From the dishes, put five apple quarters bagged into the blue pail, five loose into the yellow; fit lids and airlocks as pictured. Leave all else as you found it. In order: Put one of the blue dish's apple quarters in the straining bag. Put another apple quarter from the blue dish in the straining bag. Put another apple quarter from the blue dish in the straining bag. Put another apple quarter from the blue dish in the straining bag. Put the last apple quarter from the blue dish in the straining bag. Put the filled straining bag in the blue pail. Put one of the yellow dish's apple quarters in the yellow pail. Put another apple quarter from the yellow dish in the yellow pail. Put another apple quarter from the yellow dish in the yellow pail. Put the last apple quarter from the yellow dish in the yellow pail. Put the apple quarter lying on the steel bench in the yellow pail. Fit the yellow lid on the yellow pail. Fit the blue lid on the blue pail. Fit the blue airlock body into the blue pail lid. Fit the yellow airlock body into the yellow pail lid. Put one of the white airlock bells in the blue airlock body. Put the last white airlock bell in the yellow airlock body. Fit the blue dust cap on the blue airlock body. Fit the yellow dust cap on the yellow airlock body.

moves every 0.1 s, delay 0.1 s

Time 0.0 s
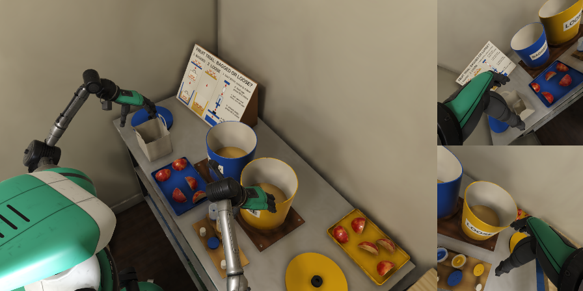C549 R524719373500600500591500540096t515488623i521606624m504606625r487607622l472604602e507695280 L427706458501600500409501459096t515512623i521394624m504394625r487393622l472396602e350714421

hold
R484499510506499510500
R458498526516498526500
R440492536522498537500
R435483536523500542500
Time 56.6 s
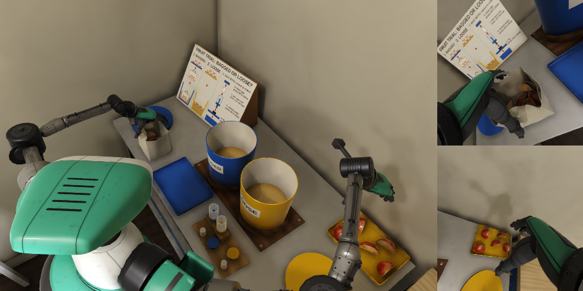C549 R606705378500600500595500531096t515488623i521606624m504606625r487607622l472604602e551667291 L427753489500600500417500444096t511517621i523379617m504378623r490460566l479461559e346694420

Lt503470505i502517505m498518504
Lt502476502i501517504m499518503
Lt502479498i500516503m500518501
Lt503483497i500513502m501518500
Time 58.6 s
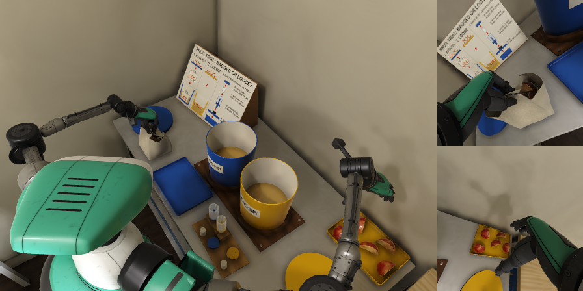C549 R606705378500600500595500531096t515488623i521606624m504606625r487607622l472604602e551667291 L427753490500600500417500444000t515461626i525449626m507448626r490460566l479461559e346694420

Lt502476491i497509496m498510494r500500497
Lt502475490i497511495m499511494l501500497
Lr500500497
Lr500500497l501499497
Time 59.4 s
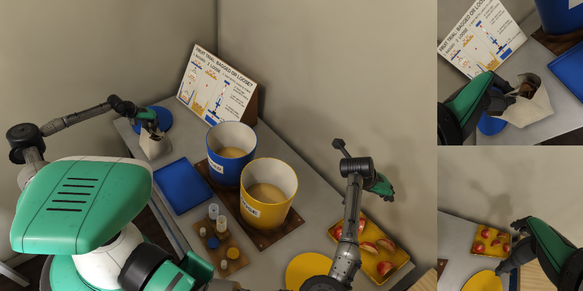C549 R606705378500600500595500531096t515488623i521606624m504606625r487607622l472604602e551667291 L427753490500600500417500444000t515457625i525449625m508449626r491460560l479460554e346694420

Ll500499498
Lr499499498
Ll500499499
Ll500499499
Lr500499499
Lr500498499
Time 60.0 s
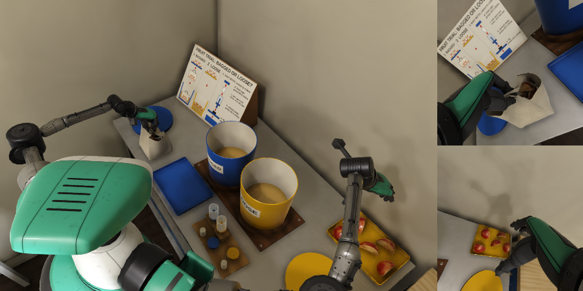C549 R606705378500600500595500531096t515488623i521606624m504606625r487607622l472604602e551667291 L427753490500600500417500444000t515457625i524449626m508449626r490459557l478459552e346694420

hold
hold
hold
hold
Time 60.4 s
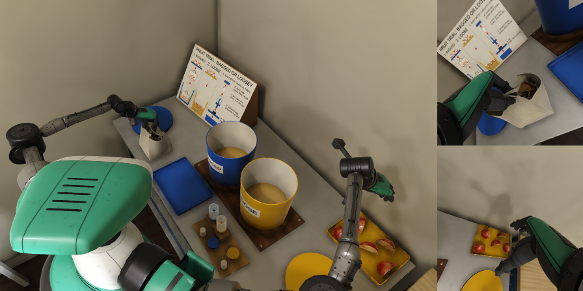C549 R606705378500600500595500531096t515488623i521606624m504606625r487607622l472604602e551667291 L427753490500600500417500444000t515457625i524449626m508449626r490457556l478459551e346694420

hold
hold
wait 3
L500486500
L500471500
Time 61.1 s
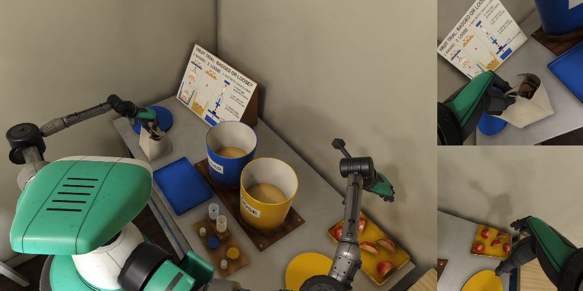C549 R606705378500600500595500531096t515488623i521606624m504606625r487607622l472604602e551667291 L427753489500600500417500444000t515457624i524449626m508448626r490457556l478459551e346694420

L501460501e499489500
L503457500
L510453501
L518453501500500501500
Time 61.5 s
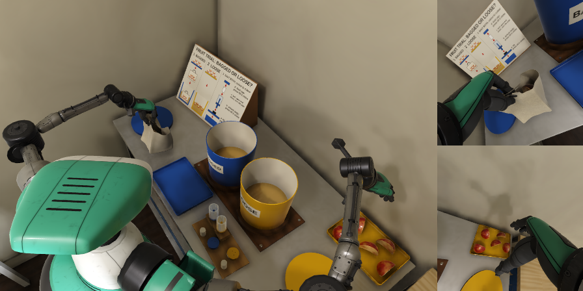C549 R606705378500600500595500531096t515488623i521606624m504606625r487607622l472604602e551667291 L427739490500600500417500444000t514457624i524449625m509448626r490457556l478459551e345691420

L525453502
L530454502500499500500
L532454503
L533454503500499500500e533485516
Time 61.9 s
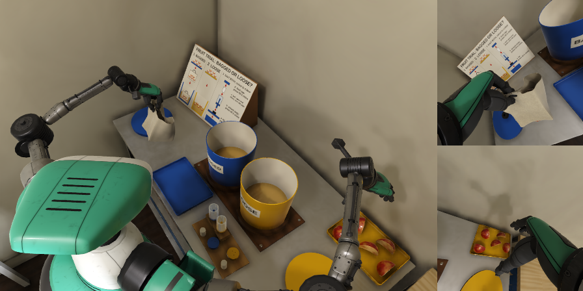C549 R606705378500600500595500531096t515488623i521606624m504606625r487607622l472604602e551667291 L437720490500600500417500444000t514457624i524450625m509448626r490457556l478459551e353688425

L533455502e534482514
L533456500501499500500
L536460495501499500500
L540464490501498500500
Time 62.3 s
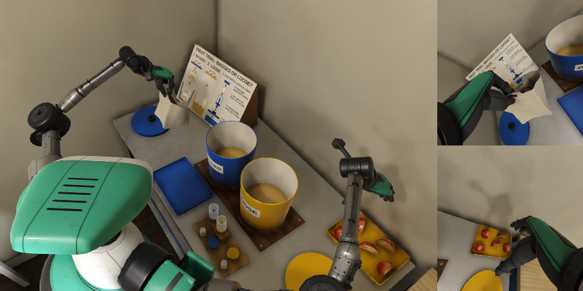C549 R606705378500600500595500531096t515488623i521606624m504606625r487607622l472604602e551667291 L451701491500600499418499443000t514457624i523450625m509448626r490457556l478459551e367682431

L543473483
L544480477
L544488472500499500500e525488500
L543493468501499500500
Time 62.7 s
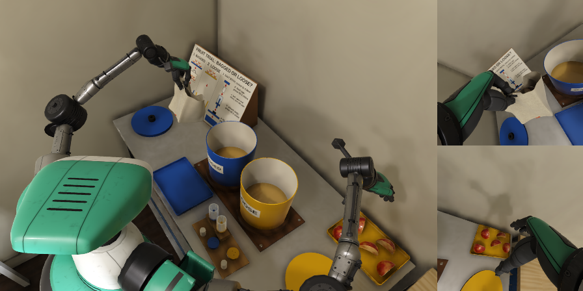C549 R606705378500600500595500531096t515488623i521606624m504606625r487607622l472604602e551667291 L468690485500600500419499441000t514457624i523450625m509448626r490457556l478459551e382676434

L543495467501499500500
L543495467
L543496467500499500500
L543496467e531491494
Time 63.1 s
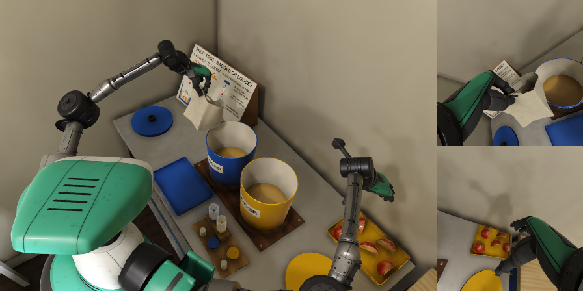C549 R606705378500600500595500531096t515488623i521606624m504606625r487607622l472604602e551667291 L487687472499600500420500440000t514457624i523450625m509448626r490457556l478459551e393672433

L544496468500499499500e534490492
Re501503500 L542496468500499499500e534490490
L535497473
L527496480501499500500
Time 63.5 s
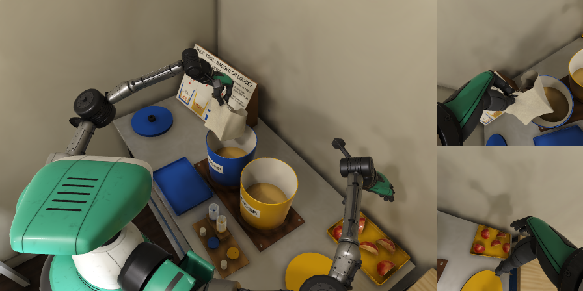C549 R606705378500600500595500531096t515488623i521606624m504606625r487607622l472604602e551667291 L505686458500600500421499439000t514457624i523450625m509448626r490457556l478459551e407668430

L514497489
L504498496
hold
hold
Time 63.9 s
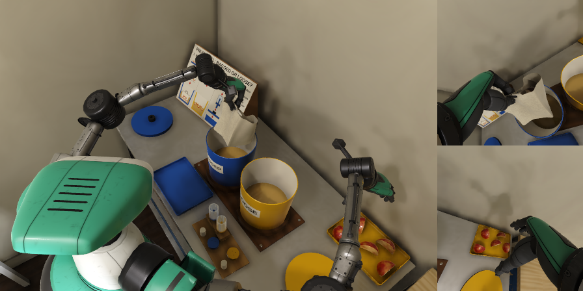C549 R607705378500600500595500531096t515488623i521606624m504606625r487607622l472604602e551668291 L513686453499600500421500438000t514457624i523450625m509448626r490457556l478459551e414667428

hold
hold
hold
hold
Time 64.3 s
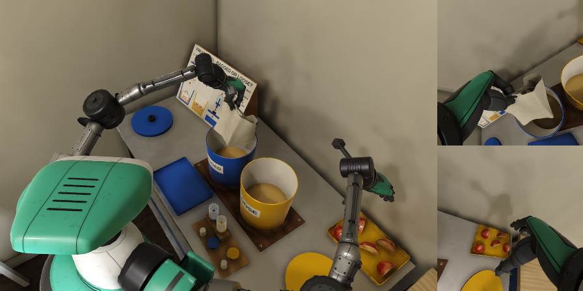C549 R607705378500600500595500531096t515488623i521606624m504606625r487607622l472604602e551668291 L513686453499600500421500438000t514457624i523450625m509448626r490457556l478459551e414667428

hold
hold
hold
hold
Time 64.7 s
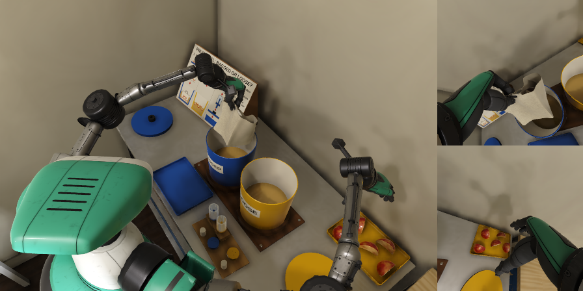C549 R606705378500600500595500531096t515488623i521606624m504606625r487607622l472604602e551668291 L513686453499600500421500438000t514457624i523450625m509448626r490457556l478459551e414667428

L499501500
L498510500499500501500
L498521500497500503500
L498528501496500504500
